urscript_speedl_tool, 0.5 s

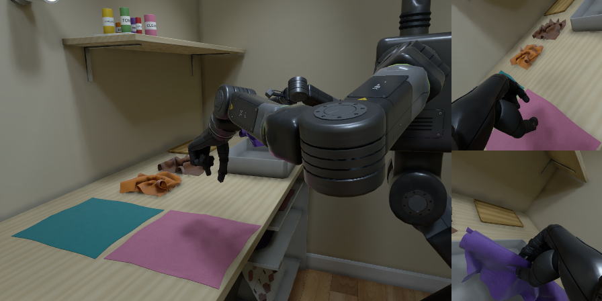R 158 213 1340, -23 92 31, -39 -37 84, 11, tips 15 24 125, 23 50 125, 3 50 127, -13 56 121, -28 49 109. L -34 248 778, 3 99 14, 65 9 -75, 19, tips 15 -23 124, 16 -70 125, 6 -43 74, -10 -40 66, -21 -39 59. Base. Camera 1191, 0 24 97, 100 2 0

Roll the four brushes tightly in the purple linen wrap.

speedl(in_tool([-0.003, 0.004, 0.001, 0.01, 0.00, 0.02]), a=5) # right
rq_move(255) # right
set_thumb([0.000, 0.000, 0.000]) # right
set_index([0.000, 0.000, 0.000]) # right
set_middle([0.000, 0.000, 0.000]) # right
set_ring([0.000, 0.000, 0.000]) # right
set_little([0.000, 0.000, 0.000]) # right
speedl(in_tool([0.001, 0.000, 0.000, 0.00, 0.00, 0.00]), a=5) # left
rq_move(204) # left
set_thumb([0.000, 0.000, 0.000]) # left
set_index([0.000, 0.000, 0.000]) # left
set_middle([0.000, 0.000, 0.000]) # left
set_ring([0.000, 0.000, 0.000]) # left
set_little([0.000, 0.000, 0.000]) # left
set_base([0.000, 0.000, 0.000])
